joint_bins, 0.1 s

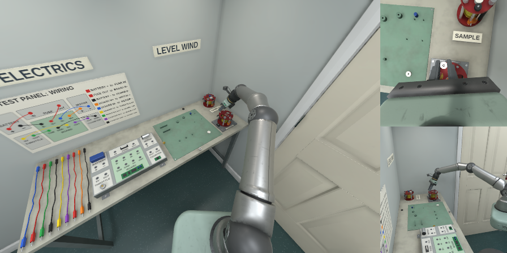R joints 20 63 23 48 5 55 -61, 802 -55 122, 32 35 -88, 73 -69 0, 16. Torso joints 530. Head 2 45. Camera 14 153 719, 70 3 -71, 4 -100 0

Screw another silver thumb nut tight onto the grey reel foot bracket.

128 129 128 128 128 127 128 0 128 128 128
